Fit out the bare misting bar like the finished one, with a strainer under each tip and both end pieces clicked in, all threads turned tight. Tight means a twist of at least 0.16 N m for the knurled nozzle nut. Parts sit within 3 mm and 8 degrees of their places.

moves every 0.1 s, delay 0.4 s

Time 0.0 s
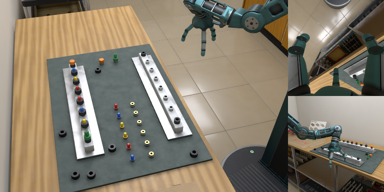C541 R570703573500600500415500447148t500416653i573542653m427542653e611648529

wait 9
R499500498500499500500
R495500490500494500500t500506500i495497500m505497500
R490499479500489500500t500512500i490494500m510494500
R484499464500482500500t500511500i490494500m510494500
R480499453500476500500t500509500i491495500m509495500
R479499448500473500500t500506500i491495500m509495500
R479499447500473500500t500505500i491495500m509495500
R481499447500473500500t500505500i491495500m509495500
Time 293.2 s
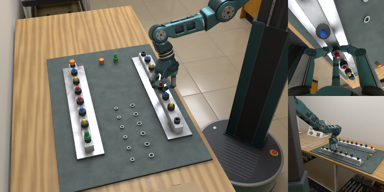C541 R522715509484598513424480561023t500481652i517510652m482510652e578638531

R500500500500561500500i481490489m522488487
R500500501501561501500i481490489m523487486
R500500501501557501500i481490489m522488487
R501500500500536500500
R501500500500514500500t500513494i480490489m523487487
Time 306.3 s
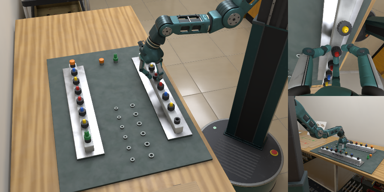C541 R517714525517598500598483499029t500477652i521512652m481511653e588649539

R501500501500548499500t500509496i488493494m514492493
R501500502500557500500t500510495i488493494m514492493
R502500501500560500500t500511495i487493493m515491492
R502500501500560500500t500512494i485492492m517490491
R502500501500560499500t500513494i484491491m518489490
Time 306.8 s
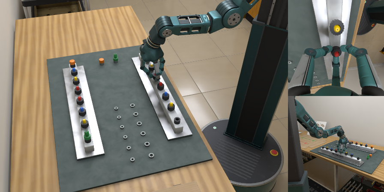C541 R517714526517598496595483475025t500480653i519511653m482510653e588648539

R502500500499560499500
R502500500498560500500
R503499500497559501500
R503499499497559501500t500511495i486492493m516490491
R502500498498559501500t500513494i484491491m518489490
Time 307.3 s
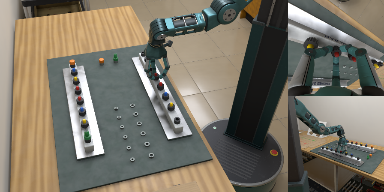C541 R517714526502598482512482402023t500481652i518510652m483510652e582642536

R501500498499559500500
R501499497500560500500
R500499497500560500500
R500500497500559500500
R499500497499559500500
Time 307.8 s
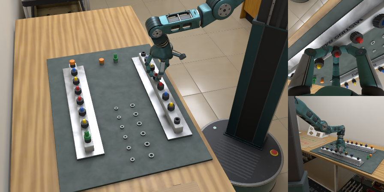C541 R517714526483597486426478436023t500481652i518510652m483510652e577638537

R499499498499560500500
R498499498498560499500
R498500499497560499500
R498499499497559499500
R498499500498559500500
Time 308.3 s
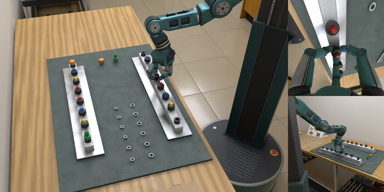C541 R518714525481598511414478546023t500481652i518510652m483510653e576637538

R498500500499559500500
R498500500500559501500
R498500501500560501500
R499500501500560501500
R499500501500555500500
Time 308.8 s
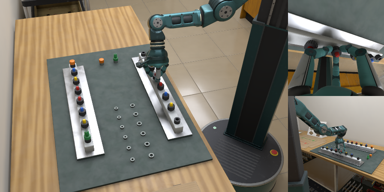C541 R517714525499598518491482598023t500481652i518510652m483510653e580642542

R499499500500535500500
R499499500t500510495i487493493m515490491
R500499500501502501500t500509496i488494494m514491492
Rt500510495i487493493m515490491
Rt500512494i485492492m517489490
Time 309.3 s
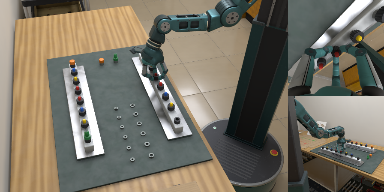C541 R517715525515598509582482554023t500481652i518510652m483510653e587648541

Rt500507497i490495496m511493495
R499499500500501499500t500502499i497498498m504498498
R499499500500502499500t500499500i501500500m499500500
R500500500500498500500t500499500
R500499500500490500500t500498500i501501500m499501500
R502499499500470500500t500497500i502501500
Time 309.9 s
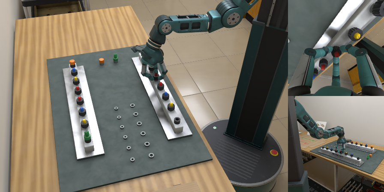C541 R517715525515599508588483544023t500481652i518510652m483510652e588649541

R502499499500451500500t500497500i503502500m498501499
R502500499500442499500i502501500
R501499499500440499500t500498500m497502500
R501499500500439500500
R501500500500439500500
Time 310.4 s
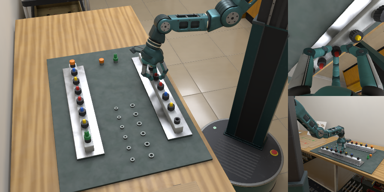C541 R517714525514598511578482560029t500478652i520512652m480511653e587648541

R502500500501440500500t500499500i501500500
R502499500502440501500
R502500501502440502500
R501500501502440502500
R501500501501439501500
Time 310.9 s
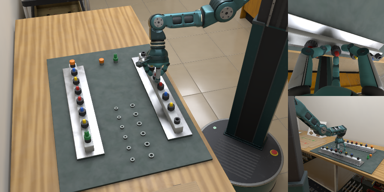C541 R517714525497598518482481597034t500475652i522513652m478513653e580642542

R500499501500440500500
R500499502500440499500
R500500502500440500500
R499500501500440500500
R499500501501439500500
